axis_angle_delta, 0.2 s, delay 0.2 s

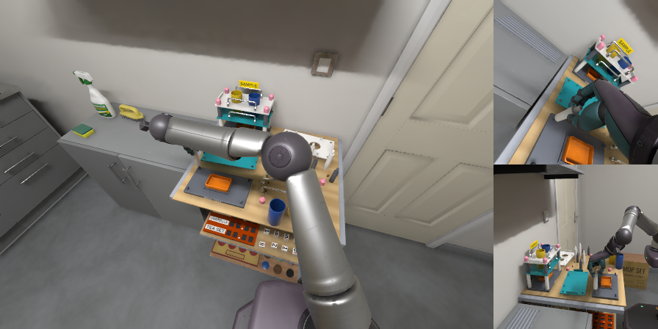R 490 533 980, 5 0 -100, 100 0 5, 11, tips 15 30 124, 24 57 126, 6 56 125, -10 43 56, -22 42 51. Base. Camera 17 179 1517, 64 19 -75, 28 -96 0

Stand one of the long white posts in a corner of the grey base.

position: 0.2 0.0 -0.8; rotation: -0.86 0.51 0.01 0.8; gripper: 0.0; thumb: 0.2 2.0 -0.7; index: -0.3 -1.2 -0.4; middle: -0.1 -1.0 -0.5; ring: 0.0 0.0 0.0; little: 0.0 0.0 0.0
base: 0.0 0.0 0.0
